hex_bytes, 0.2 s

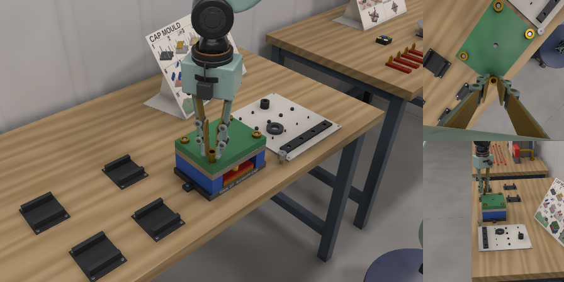R 4 629 824, 0 100 0, 95 0 -31, 23. Camera 780, 0 60 80, 100 0 0

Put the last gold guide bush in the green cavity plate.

8007FF860800800800FFF
